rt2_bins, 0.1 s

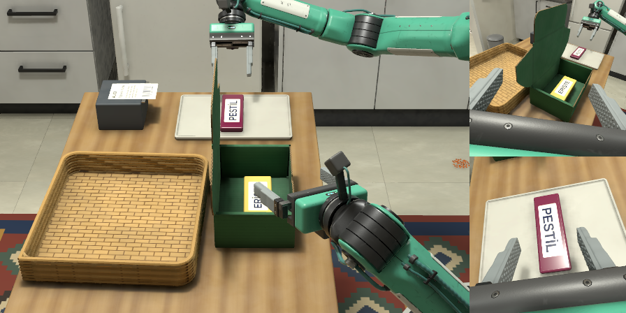R 687 -368 100, 1 76 -65, 100 -2 -1, 72. L 587 336 281, 44 -87 -20, -90 -44 -9, 110. Base. Camera 675 1293 999, 0 -82 -57, -100 0 -1

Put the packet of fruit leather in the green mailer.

0 128 139 119 128 128 128 95 128 128 128 128 128 128 0 128 128 128
